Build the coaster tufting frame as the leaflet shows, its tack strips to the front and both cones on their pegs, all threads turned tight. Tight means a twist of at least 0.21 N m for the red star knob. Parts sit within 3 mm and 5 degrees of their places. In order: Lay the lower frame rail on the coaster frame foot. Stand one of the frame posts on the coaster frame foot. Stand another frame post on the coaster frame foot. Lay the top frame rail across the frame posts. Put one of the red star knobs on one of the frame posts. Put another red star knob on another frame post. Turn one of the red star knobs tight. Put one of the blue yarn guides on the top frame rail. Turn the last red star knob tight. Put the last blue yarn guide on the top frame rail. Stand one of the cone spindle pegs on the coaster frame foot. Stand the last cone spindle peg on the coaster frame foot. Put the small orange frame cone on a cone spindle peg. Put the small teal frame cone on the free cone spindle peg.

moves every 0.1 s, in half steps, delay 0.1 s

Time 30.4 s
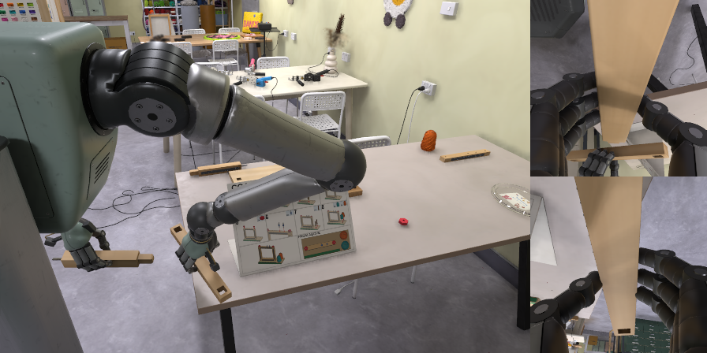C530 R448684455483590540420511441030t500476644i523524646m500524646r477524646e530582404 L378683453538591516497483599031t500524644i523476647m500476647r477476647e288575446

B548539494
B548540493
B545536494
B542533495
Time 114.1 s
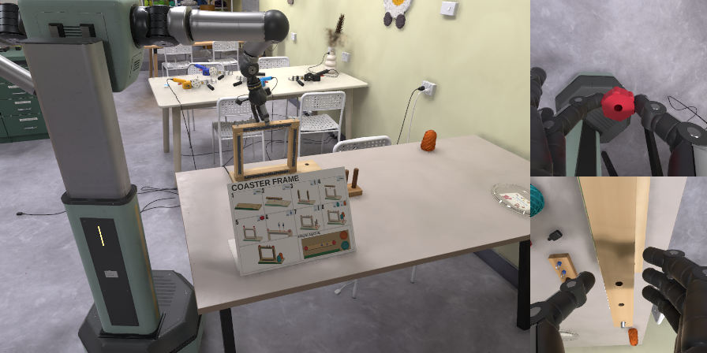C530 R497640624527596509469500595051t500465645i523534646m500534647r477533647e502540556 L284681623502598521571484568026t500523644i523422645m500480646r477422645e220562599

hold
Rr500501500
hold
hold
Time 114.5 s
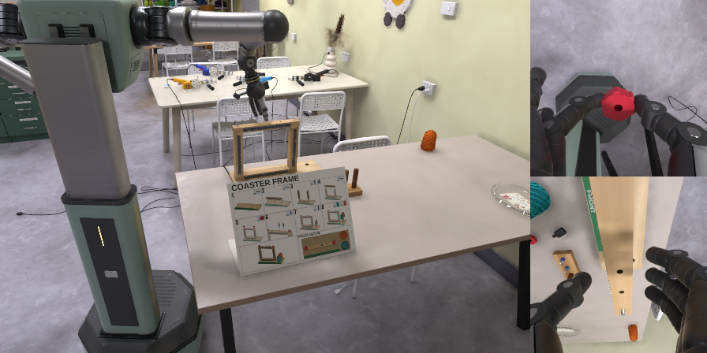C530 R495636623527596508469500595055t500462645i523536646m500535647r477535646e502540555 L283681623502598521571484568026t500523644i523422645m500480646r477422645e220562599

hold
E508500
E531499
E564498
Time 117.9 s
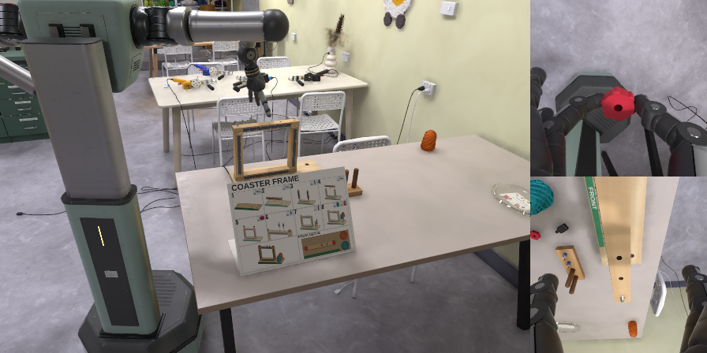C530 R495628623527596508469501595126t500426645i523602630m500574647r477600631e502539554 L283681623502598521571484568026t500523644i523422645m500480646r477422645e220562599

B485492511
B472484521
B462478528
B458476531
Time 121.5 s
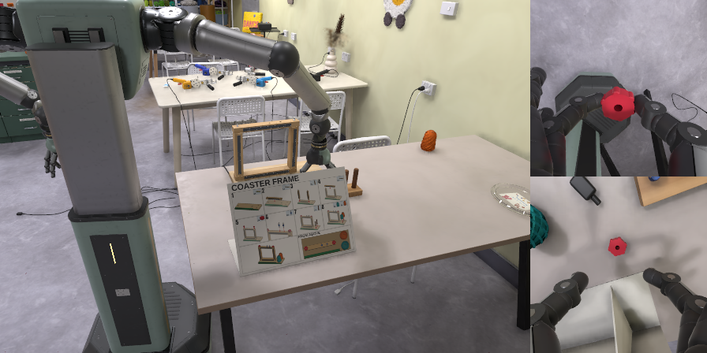C530 R548683560503600500600497504052t500460645i523602630m500530646r477602629e508558521 L288680592500598521563484576026t500523644i523422645m500480646r477422645e228562561

R497528496500510502500i500501499e476566495
R500526498500512502500e483550506
R502526498500512502500i500503498e483546508
R503530496500512500500i500503497e484548512
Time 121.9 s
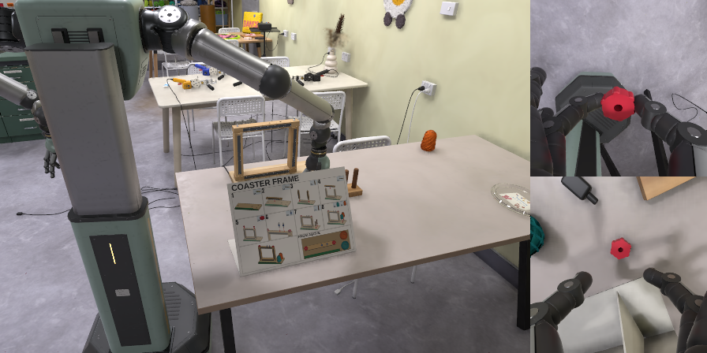C530 R548690559501600500600499495052t500463645i523600631m500533647r477602630e503573518 L288681591500598521563484576026t500523644i523422645m500480646r477422645e228562561

R503546494500516500500i500502498e477562523
R503554494500518502500e473566533
R499532496e485538522
R498510498
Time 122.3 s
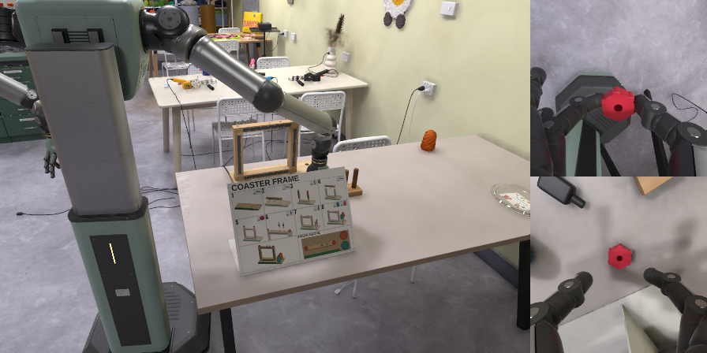C530 R548700558499600500599501484052t500464645i523602629m500534647r477602630e498586523 L288681591500598521563484576026t500523644i523422645m500480646r477422645e228562561

hold
R498498498
R500502498t500502500m500498500
R502522498500502498500i500499500m500496500r500501499
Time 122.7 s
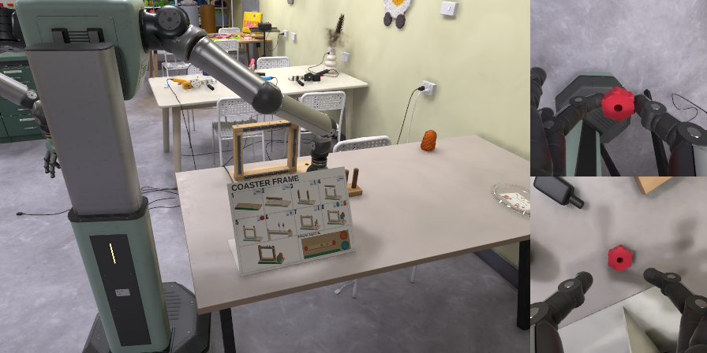C530 R548700558500600499599500484052t500464645i523603629m500534647r477602630e497587524 L288681592500598521563484576026t500523644i523422645m500480646r477422645e228562561

R502542500t500506499i500496503m500491498r500499501
R500544500t500501500i500501500m500499500r500501499
R500536498t500501500m500502500r500502498
R498526498r500502498
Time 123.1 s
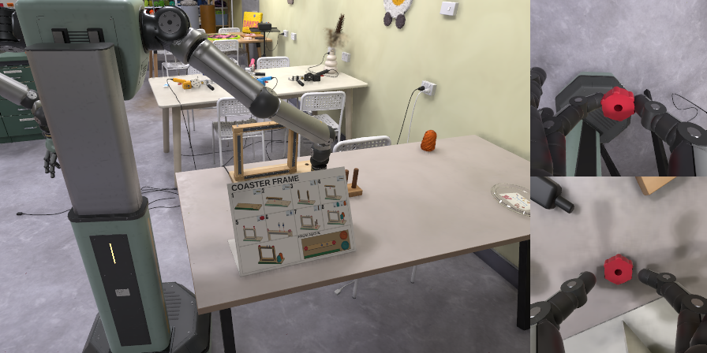C530 R548708559500600500599500483044t500467645i523601630m500529646r477601631e495593530 L288681592500598521563484576026t500523644i523422645m500480646r477422645e228562561

R498520498r500502498
hold
hold
hold
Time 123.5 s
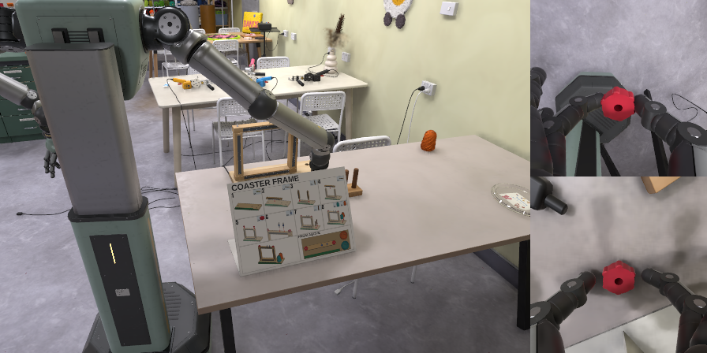C530 R548712559500600499599500483047t500467645i523603629m500531646r477601631e493596535 L288681592500598521563484576026t500523644i523422645m500480646r477422645e228562561

hold
Rt500502500m500499500r500502498
Rt500505500m500495500
Rt500508500m500492500
Rt500511500m500489500
Rt500501500m500498500
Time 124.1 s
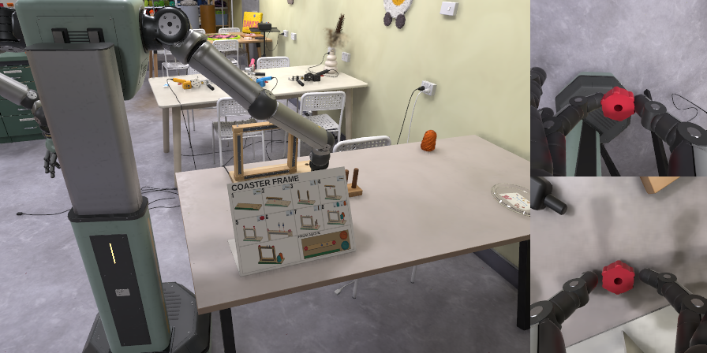C530 R548712559500600499599500483040t500470645i523603629m500528646r477600631e493596535 L288681592500598521563484576026t500523644i523422645m500480646r477422645e228562561

Rt500505499i500497503m500493499r500501499
Rt500502500i500500501m500499500r500503498
Rt500504500m500496500
Rt500501500m500498500
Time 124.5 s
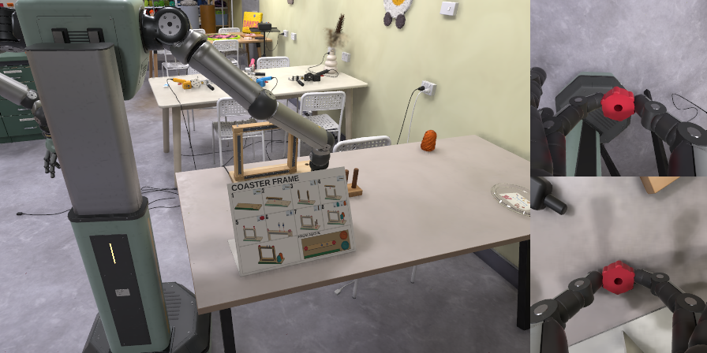C530 R548712559500600499599500483029t500475644i523602630m500522646r477600632e493596535 L288681592500598521563484576026t500523644i523422645m500480646r477422645e228562561

Rt500504499i500499501m500492498r500498501
Rt500507498i500495504m500488496r500494505
Ri500492506m500488496r500494505
R498496498t500509497i500493506m500488496r500494505
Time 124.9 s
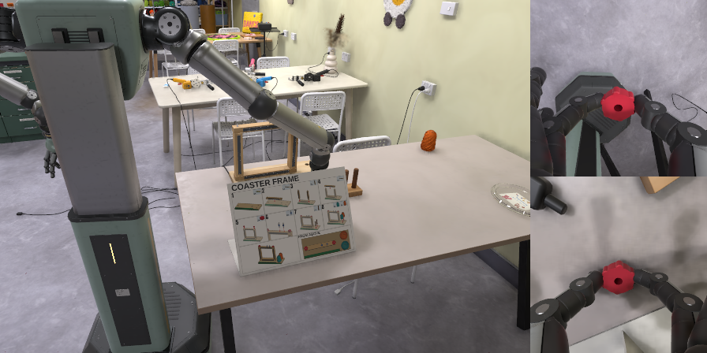C530 R548712559500600499599500483027t500476645i523600632m500520646r477599632e493596535 L288681592500598521563484576026t500523644i523422645m500480646r477422645e228562561

R498486498i500494505r500494505e494504485
R498470498i500493504r500493505e494502471
R498454498t500508498r500493504e497494459
R498446498i500497502m500488496r500494504
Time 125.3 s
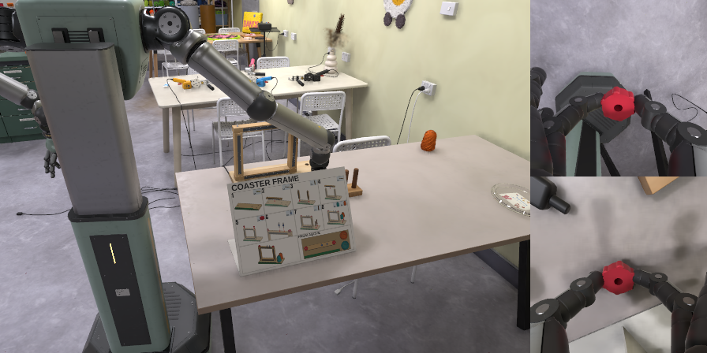C530 R548709559500600499599500483026t500477644i523592638m500520646r477592638e493596531 L288681592500598521563484576026t500523644i523422645m500480646r477422645e228562561

R498466498r500494504
Rr500493504
Rr500497502
hold
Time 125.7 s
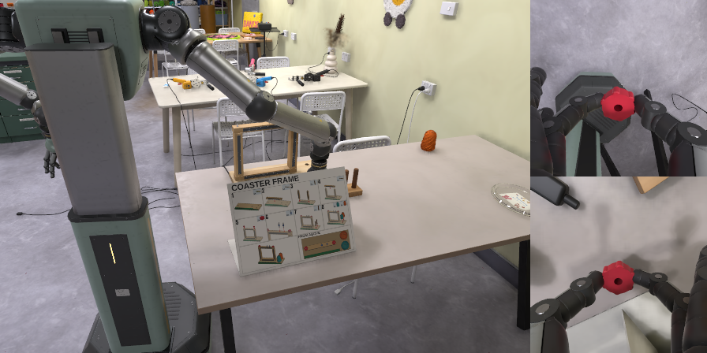C530 R548702558500600499599500483026t500477644i523586642m500520646r477584643e493594525 L288681591500598521563484576026t500523644i523422645m500480646r477422645e228562561

Rr500499500
Rr500500499
R495476509500476500500
R492442527500440500500r500497501
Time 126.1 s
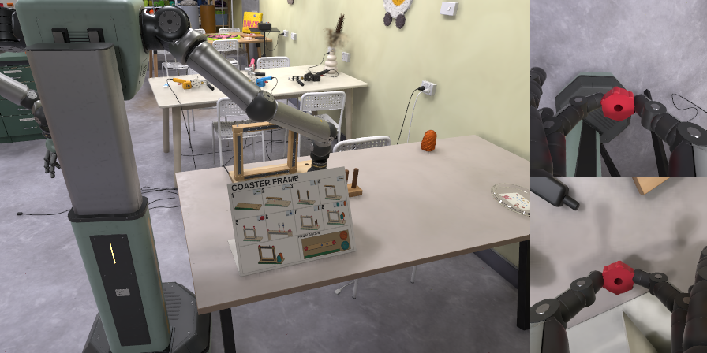C530 R548702559500600499599500483026t500477645i523586642m500520646r477582643e493594526 L288681592500598521563484576026t500523644i523422645m500480646r477422645e228562561

R489422539498412500500r500495502
R487424541498400502500
R487432541498396502500
R486438543500394502500
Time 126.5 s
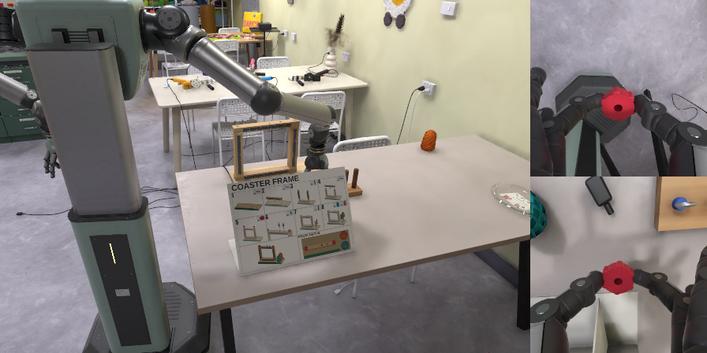C530 R547688566501600499592500540026t500477645i523586642m500520646r477579644e497586521 L288681591500598521563484576026t500523644i523422645m500480646r477422645e228562561

R489446541500394502500
R489450541500394502500e528450516
R489452539498396502500e522456517
R489454539500396502500
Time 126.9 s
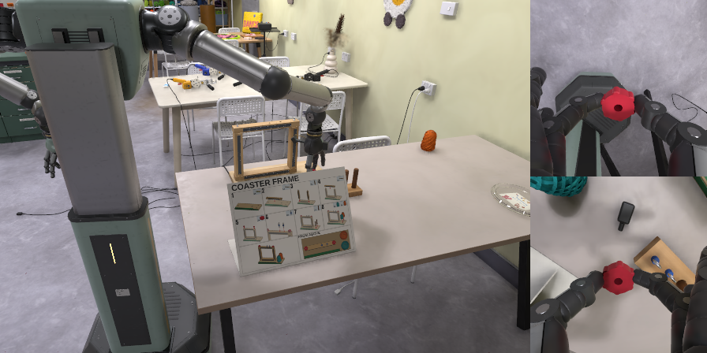C530 R544676576501600499534501594026t500477645i523586642m500520646r477578645e504574523 L288681592500598521563484576026t500523644i523422645m500480646r477422645e228562561

R489456539500396502500
R489458539500396500500
R489458539500394500500e517458524
R487460537498394502500e513466526
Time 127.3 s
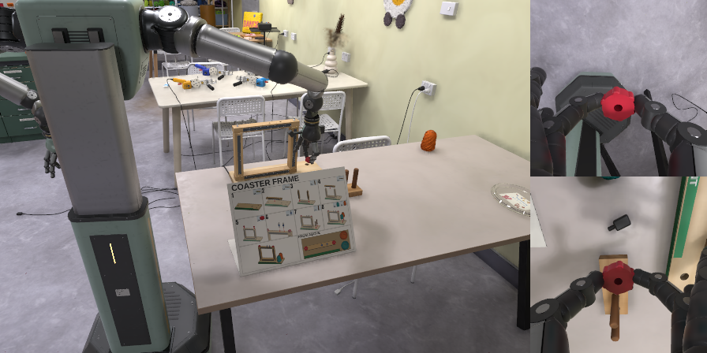C530 R542667585501600499456501590026t500477645i523586642m500520646r477578645e509563528 L288681592500598521563484576026t500523644i523422645m500480646r477422645e228562561

R489460539500396502500e512466530
R489462539500396502500e510466530
R489462539500394500500e510470532
R489462541500394502500e508474533
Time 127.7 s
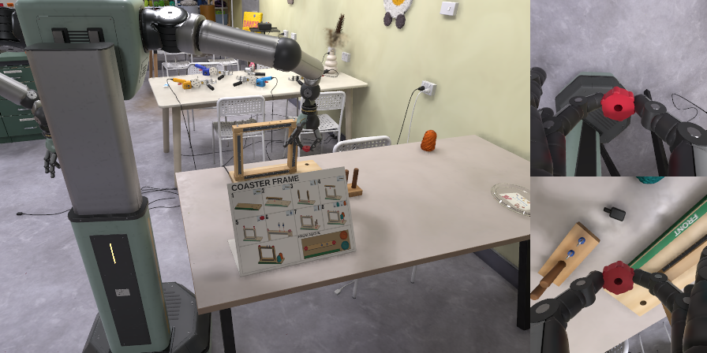C530 R540659593501600499405501531026t500477645i523587642m500520646r477578645e511556534 L288680592500598521563484576026t500523644i523422645m500480646r477422645e228562561

R489462539500396502500e506476531
R489460539500394500500e509468538
R489462541500396500500e507462539
R486462543498392502500
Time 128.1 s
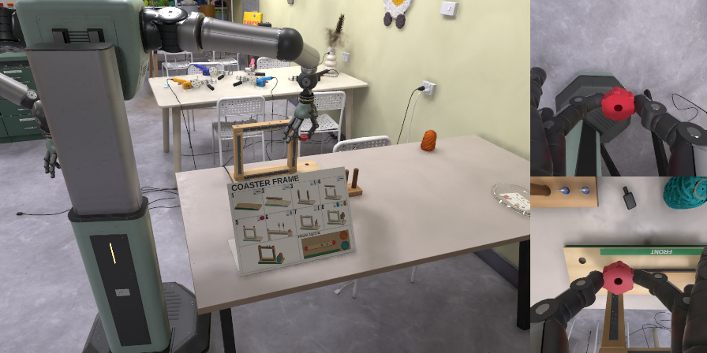C530 R538650602500600500411500454026t500477645i523587642m500520646r477578645e513550540 L288681592500598521563484576026t500523644i523422645m500480646r477422645e228562561

R486460545498392502500
R488458547500396502500
R486456547500396502500
R485454551500394502500
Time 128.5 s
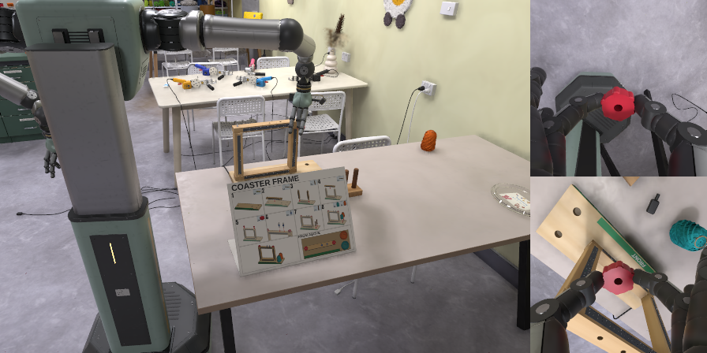C530 R536642613500600498472498404026t500477645i523587642m500520646r477578645e513545549 L288681592500598521563484576026t500523644i523422645m500480646r477422645e228562561

R484454556500394502500
R482452562500394502500
R481462566500402502500
R484480562500418500500e485486567 Le500500500
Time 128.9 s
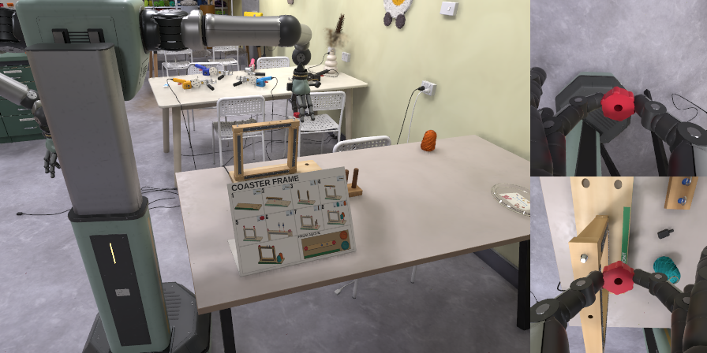C530 R532632625500600498550498413026t500477645i523587642m500520646r477578645e512543560 L288680591500598521563484576026t500523644i523422645m500480646r477422645e228562561

R488494543500446500500
hold
R499498496500496500500
R499496494
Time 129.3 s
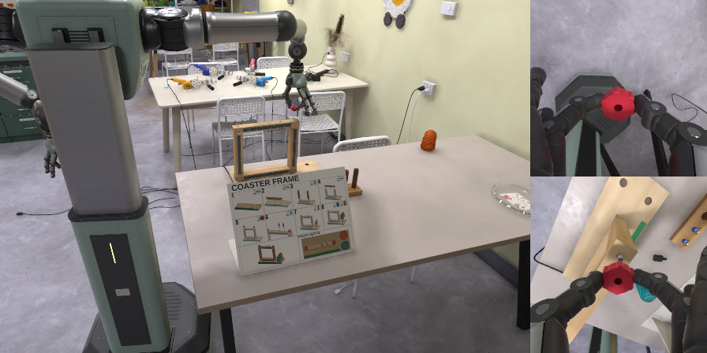C530 R530630635500600497580498441026t500477645i523587642m500520646r477578645e510541570 L288681592500598521563484576026t500523644i523422645m500480646r477422645e228562560

hold
L498500498
R498502500
R498516498
